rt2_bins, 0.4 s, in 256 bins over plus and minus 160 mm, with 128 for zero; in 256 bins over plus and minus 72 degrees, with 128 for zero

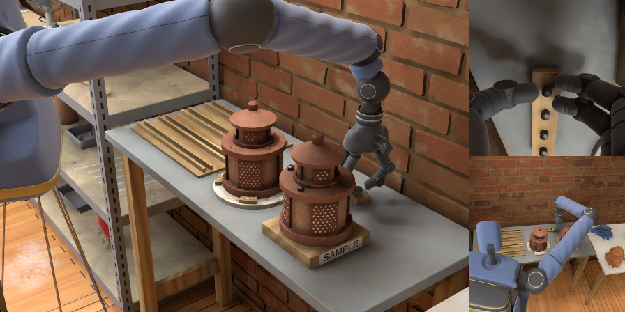R 884 -283 33, -5 0 -100, -98 -17 5, 16, tips 0 -21 158, 15 18 159, -15 18 159. Base. Camera 331 -1576 826, 16 88 -45, 98 -20 -3

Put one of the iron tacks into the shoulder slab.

0 128 129 123 128 128 128 224 128 128 128 128 128 128 128 128 128 128 128 128
